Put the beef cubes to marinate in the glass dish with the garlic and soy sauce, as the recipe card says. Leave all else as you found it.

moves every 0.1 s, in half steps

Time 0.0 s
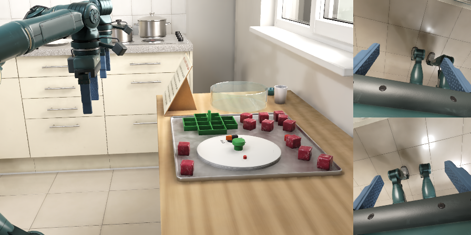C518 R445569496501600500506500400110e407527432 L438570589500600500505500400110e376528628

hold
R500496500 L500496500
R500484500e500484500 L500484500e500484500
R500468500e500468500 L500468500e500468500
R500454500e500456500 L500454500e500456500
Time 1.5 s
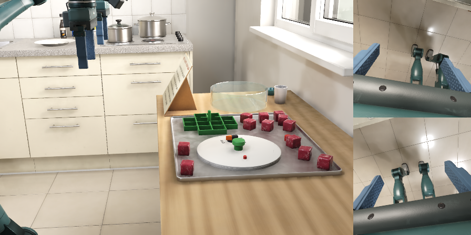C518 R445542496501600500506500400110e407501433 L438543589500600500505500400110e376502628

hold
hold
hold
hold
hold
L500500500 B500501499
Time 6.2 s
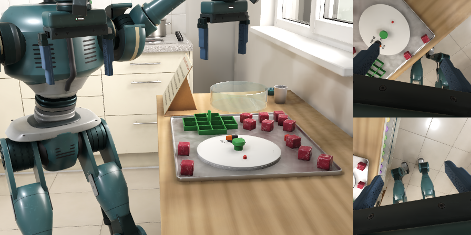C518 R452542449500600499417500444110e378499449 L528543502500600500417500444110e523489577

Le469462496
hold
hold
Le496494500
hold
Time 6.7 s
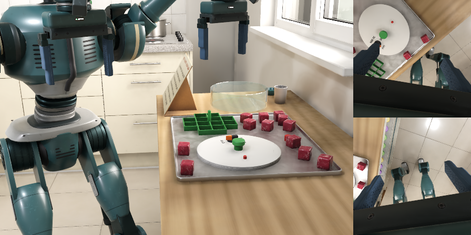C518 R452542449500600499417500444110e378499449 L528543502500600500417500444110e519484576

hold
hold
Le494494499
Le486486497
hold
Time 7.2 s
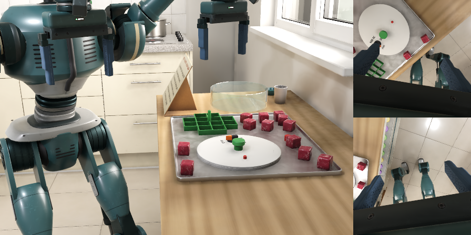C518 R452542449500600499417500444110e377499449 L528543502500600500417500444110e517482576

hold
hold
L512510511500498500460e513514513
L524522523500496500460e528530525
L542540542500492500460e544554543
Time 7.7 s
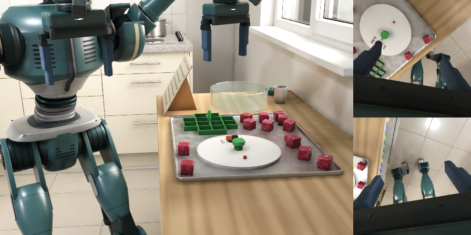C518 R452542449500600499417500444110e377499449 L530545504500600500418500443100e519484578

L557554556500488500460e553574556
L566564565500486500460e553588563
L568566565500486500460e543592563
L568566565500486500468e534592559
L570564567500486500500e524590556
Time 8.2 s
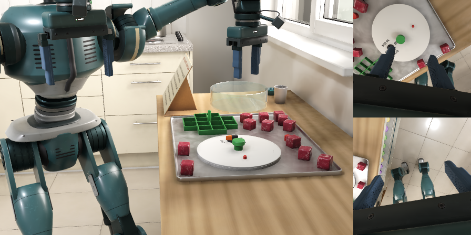C518 R452542449500600499417500444110e377500449 L547560520500600500425500434055e531506594

L568564568500484500500e515584552
L568566568500484500500e505574549
L567566566500486500500
L568564565502486499500
L568562565502486499500
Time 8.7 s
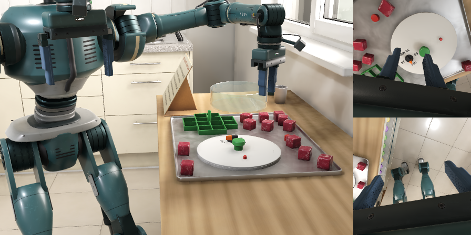C518 R452542449500600499417500444110e377500449 L565578538500600500435500424041e533524606

L570560567499486498500
L573552572500484500500
L575540575500484500500
L576526577499484498500
L569516581499482498500
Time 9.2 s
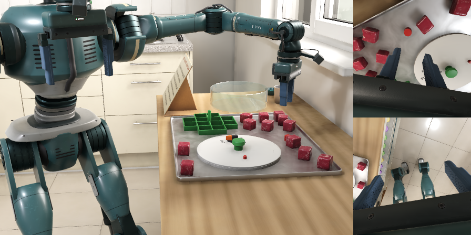C518 R452542449500600499417500444110e377500449 L582589555499600500445499417041e532529610

L532510586500478500500
L486508585502474499500
L439508571502476499500
L408506553500480500500
L394506542500482500500
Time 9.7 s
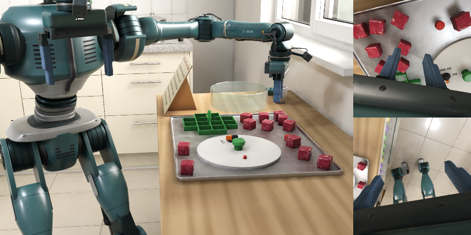C518 R452542449500600499417500444110e378500449 L581592575500600500463500407041e522539627

L393506541500482500500
L390506540501484502500e424554563
L390506540501484502500e421540558
L391508537501482502500e418514558
L390508540501482502500e413494556
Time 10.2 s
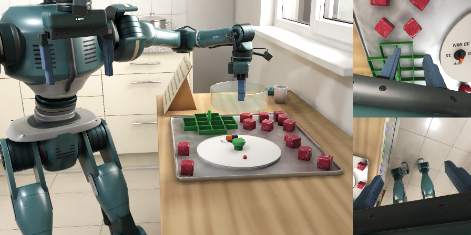C518 R452542449500600499417500444110e378500449 L550594587501600500480500402041e502550644

L392506539501484502500e409482551
L400504536499486503500e410474544
L422504527499488503500e428470532
L447504518501492502500e451478520
L474502507501496502500
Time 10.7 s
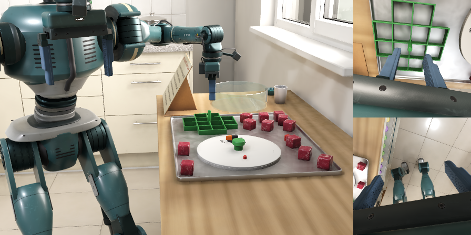C518 R452542449500600499417500444110e378499449 L527595596501600500492500400041e481545655

hold
hold
hold
L498510501
L498524501
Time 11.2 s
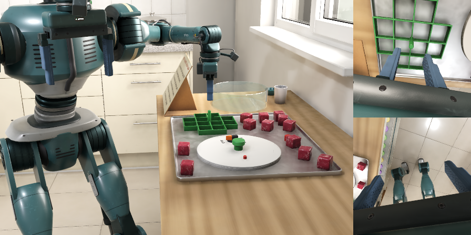C518 R452542449500600499417500444110e377499449 L526595596500600500492500400041e481545655

L498542501
L498556501e496508500
L498560501
L500554500
L500542500
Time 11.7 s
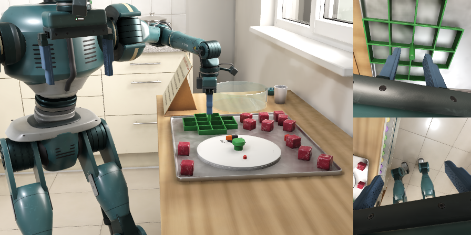C518 R452542449500600499417500444110e377499449 L526609596500600500492500400041e480545655

L500530500
L500514500
hold
hold
L500500500500500500468
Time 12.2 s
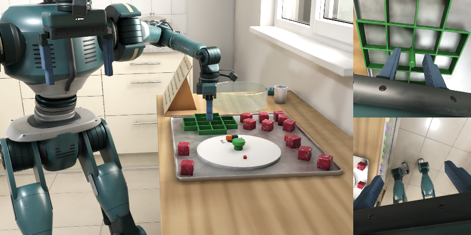C518 R452542449500600499417500444110e377499449 L526613596500600500492500400041e481545655

hold
hold
hold
hold
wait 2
L500500500500500500497
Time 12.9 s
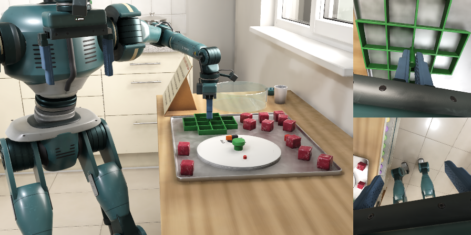C518 R452542449500600499417500444110e377499449 L526613596500600500492500400011e481545655

L500492500e496508500
L500478500
L500450500
L500422500e495492503
L510410508500496500500e498496501
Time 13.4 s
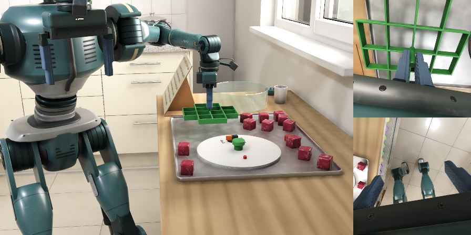C518 R452542449500600499417500444110e378499449 L526601596500600500492500400011e480545655

L529414519500488500500e506496501
L554438536500478500500e513494499
L575472549500470500500e522498493
L582494564500464500500e518496495
L576502573500464500500e514498496
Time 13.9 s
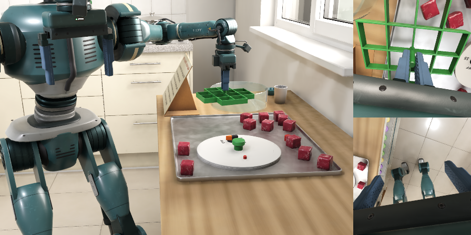C518 R452542449500600499417500444110e377499449 L543590608500600500517500401011e483544654

L563500583500464500500e506498498
L551500593500462500500e498496501
L539500601502462499500e492500503
L531500604502464499500e492500503
L528500606500464500500e494500502
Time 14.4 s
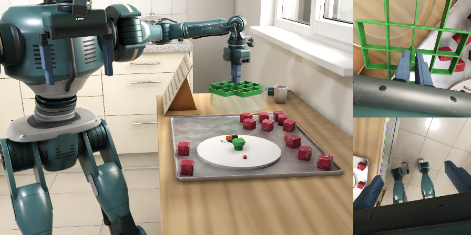C518 R452542449500600499417500444110e377500449 L554590634499600500548500412011e483544655

L526502607500464500500
L527500604502464499500
L526500600502464499500
L523500583502470499500
L516500561502480499500e516498495
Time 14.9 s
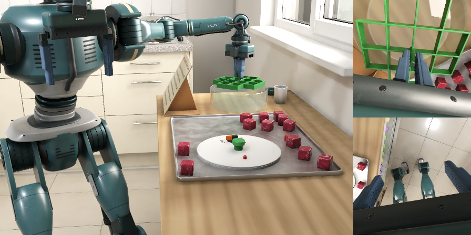C518 R452542449500600499417500444110e377499449 L561590657500600499571500429011e486542654

L508500535502488499500e509504496
L504500514
hold
hold
hold
L501514502
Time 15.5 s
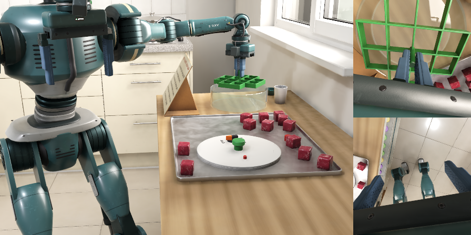C518 R452542449500600499417500444110e378499449 L562590661500600500574500433011e487542653

L501534502
L503560501
L503576501e500526496
L500576500e501532494
L500564500
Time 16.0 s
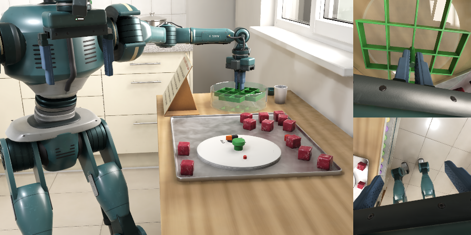C518 R452542449500600499417500444110e378499449 L562604662500600500574500433011e488547652

L500542500
L500522500
L500508500
hold
hold
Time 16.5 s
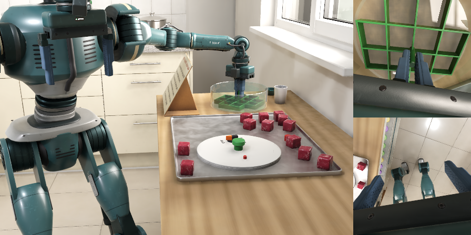C518 R452542449500600499417500444110e377499449 L562612662500600500574500433011e488549652

L499500498500500500519
hold
L500500500
hold
hold
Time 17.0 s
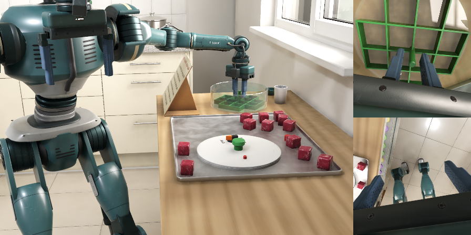C518 R452542449500600499417500444110e377499449 L562612662500600500574500433030e488549652

hold
L500498500
L500486500
L499468498500500500521
L498444489
L498430475e494480506
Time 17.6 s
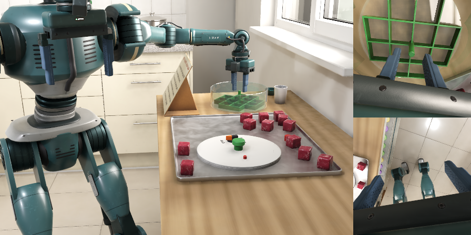C518 R452542449500600499417500444110e378499449 L562604660500600500574500433045e487547653

L499446443e495490503
L498472416e498500501
L499492398e503506498
L496500395e511506495
L496504395498498501500e519504492
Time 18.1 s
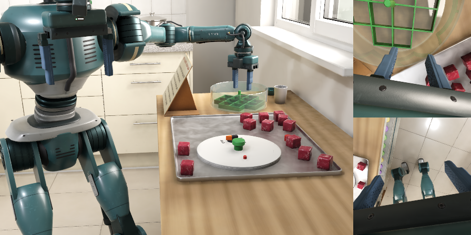C518 R452542449500600499417500444110e378499449 L561598639500600500574500433051e487546653

L496510395e522504490
L498516397e526506488
L497522400500500500500e535500484
L497528404e539498482
L497530411e537502481
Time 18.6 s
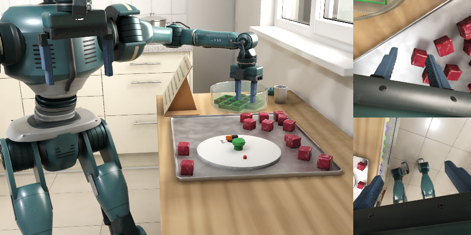C518 R452542449500600499417500444110e377500449 L560604610500600500575500434051e495546649

L498524435
L500516460500498500500
L500508481
hold
hold
hold
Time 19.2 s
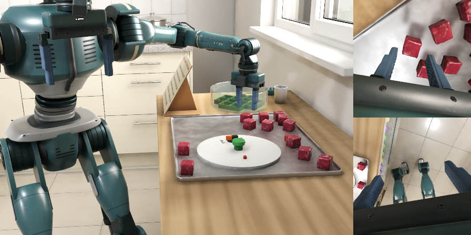C518 R452542449500600499417500444110e378499449 L560607603500600500576500434051e500546647

hold
L501516502500506500500
L499532503500510500500
L499540503
L500536500e502504499
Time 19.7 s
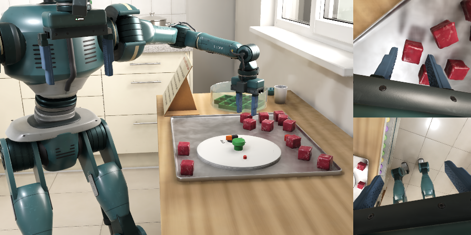C518 R452542449500600499417500444110e377499449 L560613603500600500573500431051e500546647

L500522500e501510497
Le499508498
hold
L500500500500500500478
L500500500
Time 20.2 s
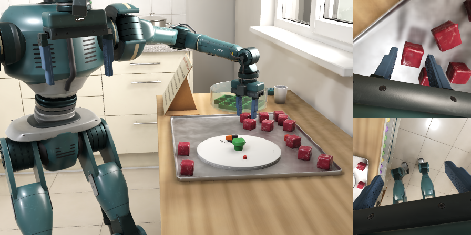C518 R452542449500600499417500444110e377499449 L560615603500600500573500431046e500547646

hold
hold
hold
hold
L500498500
L500486500
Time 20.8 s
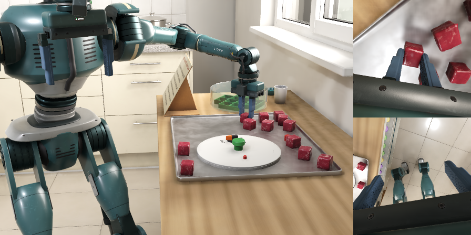C518 R452542449500600499417500444110e377499449 L560615603500600500573500431029e500547646

L500466500
L500436500
L498414508e492498505
L496416534500498500500
L492432562498496501500
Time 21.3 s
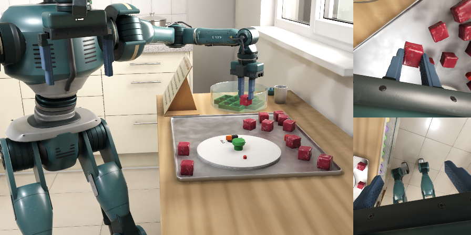C518 R452542449500600499417500444110e377499449 L559597607500600500573500432029e497546648

L488462589498494501500
L487486601500492500500e452504522
L486500607500492500500e453508519
L487502609500492500500e458504516
L487502609502492499500e461500513
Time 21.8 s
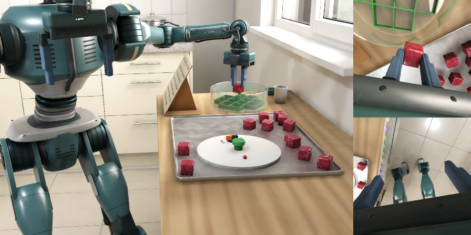C518 R452542449500600499417500444110e378499449 L556594635500600499578500437029e485547653

L486500607502490499500e464498511
L486500604500492500500e472496508
L488500599500492500500e483492506
L491500575e491494504
L494500547503496501500e498498501
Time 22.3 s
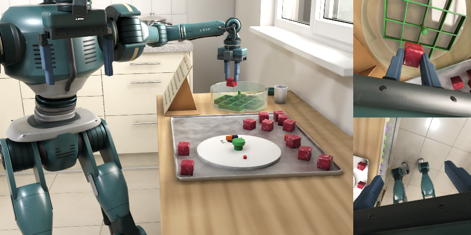C518 R452542449500600499417500444110e378500449 L553594658500600499582500442029e479546655

L497500521
L500500507
hold
hold
L502512499
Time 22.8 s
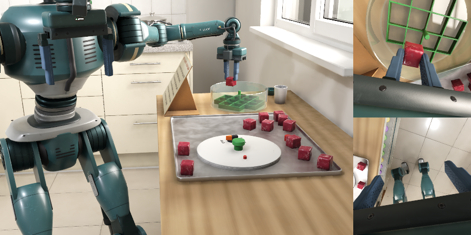C518 R452542449500600499417500444110e377499449 L553594660500600500582500443029e479546655

L502528499
L503552501
L503570501
L502574499e500534493
L502568499
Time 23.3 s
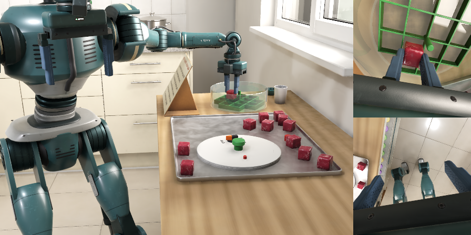C518 R452542449500600499417500444110e377499449 L554609660500600500582500443029e479550655

L500550500
L500528500
L500510500
hold
hold
L500502500500500500509
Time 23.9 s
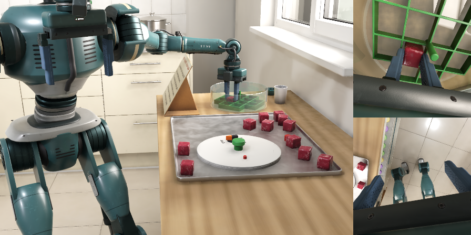C518 R452542449500600499417500444110e377499449 L554615660500600500582500443029e479553654

hold
hold
hold
L500490500
L500474500
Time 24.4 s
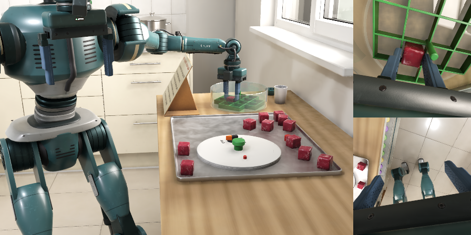C518 R452542449500600499417500444110e378499449 L554614660500600500582500443038e479553654

L503450493500500500512
L510426482e505474504
L521426458e516480499
L534452428e535490492
L546480409e550496485
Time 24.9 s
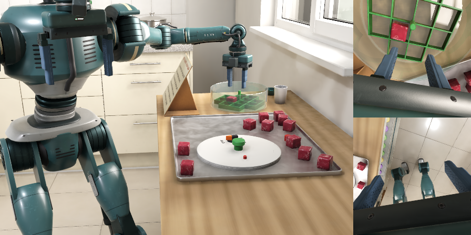C518 R452542449500600499417500444110e378499449 L559599649500600500582500443050e483548654

L550494401e558498479
L551500398e560498475
L551502398e563494471
L551504398e566492467
L551508398e568488461
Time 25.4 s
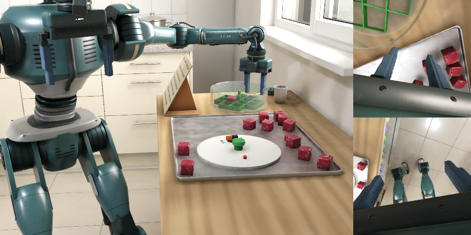C518 R452542449500600499417500444110e377499449 L572600622500600500582500443050e499547647

L550512401e567486457
L550514401e568480451
L549516399499498498500e567478445
L549516399e570468438
L548516402
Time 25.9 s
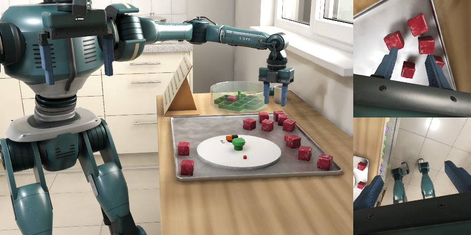C518 R452542449500600499417500444110e377499449 L585604596500600500582500443050e518541633

L547520403
L542514418
L530512443e536478441
L515506469e520486465
L506502487e507494486
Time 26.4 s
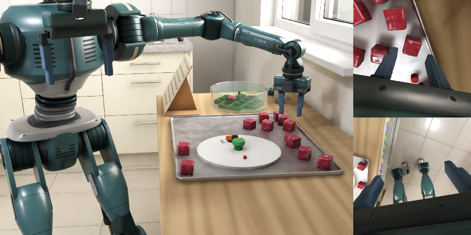C518 R452542449500600499417500444110e377499449 L593607580500600500582500443050e529534616

Le501500497
hold
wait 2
L500516504498506501500
L502532506498510501500
L502540506500508500500
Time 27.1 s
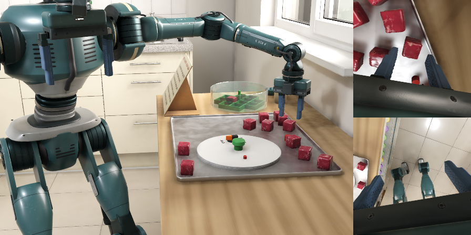C518 R452542449500600499417500444110e377499449 L593609580500600499581500441050e530534615

L499536503
L500522500500502500500
hold
hold
L498500501500500500479
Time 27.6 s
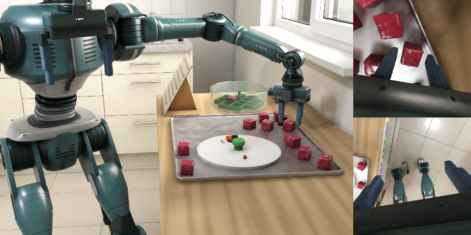C518 R452542449500600499417500444110e377499449 L593615581500600499579500439050e530535614

hold
L500500500
hold
hold
L500500500500500500497
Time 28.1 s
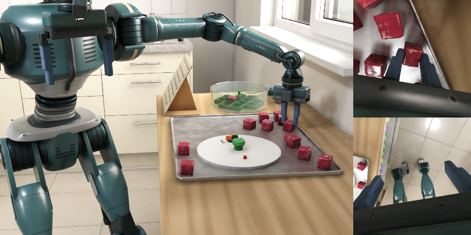C518 R452542449500600499417500444110e377499449 L593615581500600499579500439030e530535614

hold
hold
L500498500
L500484500
L500464500
L499434503
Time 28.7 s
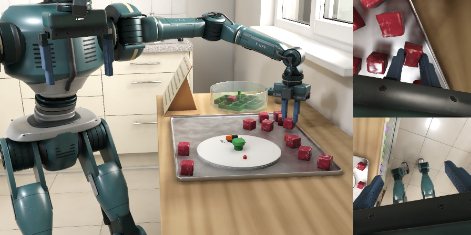C518 R452542449500600499417500444110e377499449 L593612581500600499579500439028e530535615

L497412509
L487416535
L476436566
L468466590501498502500e453530564
L463488600e449538564
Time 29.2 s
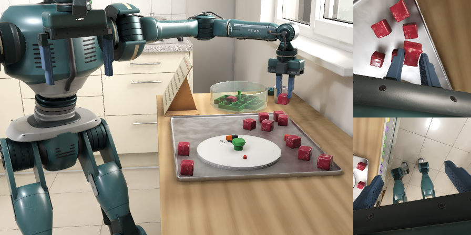C518 R452542449500600499417500444110e377499449 L590594590500600499579499439028e522537627

L460502604e444540560
L460502604500498500500
L460502604
L461500606
L462500603501498502500e449520535
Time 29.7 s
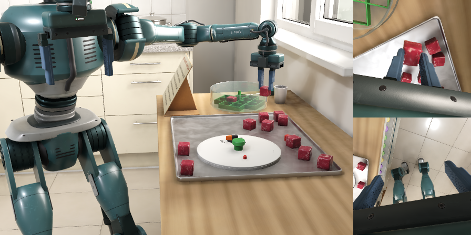C518 R452542449500600499417500444110e377499449 L579594620500600499580499440028e507545642

L460502604e447518532
L462502603500498500500e452512529
L461500606e452506526
L462500603500498500500e456506521
L462500603
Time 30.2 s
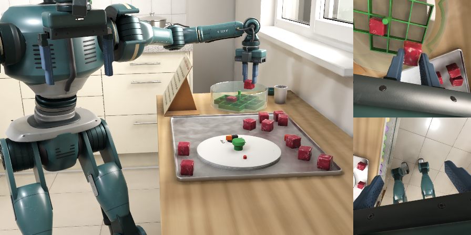C518 R452542449500600499417500444110e377499449 L570594645500600499581500441028e494548649

L463502600
L464502595502498499500
L473500572e479496509
L483500547e491500504
L492500522e498500501
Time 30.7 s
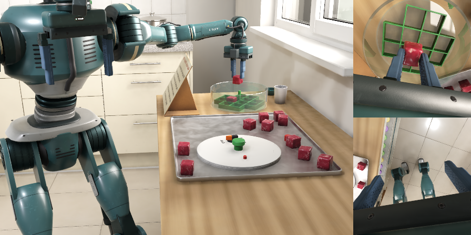C518 R452541449500600499417500444110e377499449 L561594668500600499582499442028e488547652

Le503500501
hold
hold
L500512500
L500528500
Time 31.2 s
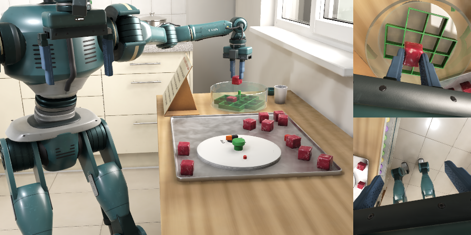C518 R452542449500600499417500444110e377499449 L561595670500600500582500442028e488547652

L501552502
L501570502
L500576500e503530493
L500568500e503534491
L500548500
